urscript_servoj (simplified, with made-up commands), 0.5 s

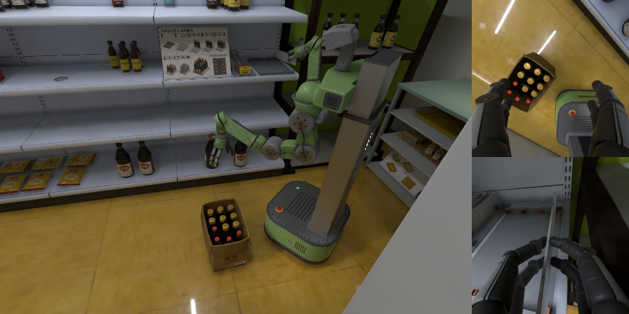R joints 39 15 78 71 141 137 -138, 528 -489 989, 77 -35 -54, -48 -87 -12, 0, tips 18 -9 148, 18 6 146, -18 6 144, -18 -10 146. L joints 13 -17 81 49 59 -147 136, 485 288 587, 0 0 -100, -1 -100 0, 126, tips 19 74 147, 18 -74 147, -18 -74 147, -18 74 147. Torso joints 373. Base. Camera -294 1176 1489, 48 -63 -60, -78 -62 3
right: servoj([0.6789, 0.2573, 1.3671, 1.2469, 2.4588, 2.3946, -2.4068])
right: rq_move(255)
right: set_thumb([0.018, -0.009, 0.148])
right: set_index([0.018, 0.006, 0.146])
right: set_middle([-0.018, 0.006, 0.144])
right: set_ring([-0.018, -0.010, 0.146])
left: servoj([0.2204, -0.2988, 1.4115, 0.8489, 1.0357, -2.5669, 2.3819])
left: rq_move(0)
left: set_thumb([0.019, 0.074, 0.147])
left: set_index([0.018, -0.074, 0.147])
left: set_middle([-0.018, -0.074, 0.147])
left: set_ring([-0.018, 0.074, 0.147])
set_torso([0.373])
set_base([0.000, 0.000, 0.0000])

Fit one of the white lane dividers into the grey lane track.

right: servoj([0.6102, 0.1821, 1.3961, 1.3134, 2.3422, 2.3509, -2.3898])
right: set_thumb([0.018, 0.003, 0.142])
right: set_index([0.018, -0.006, 0.140])
right: set_middle([-0.018, -0.001, 0.142])
right: set_ring([-0.018, 0.000, 0.142])
left: set_thumb([0.019, 0.075, 0.147])
set_base([0.000, 0.000, -0.0007])
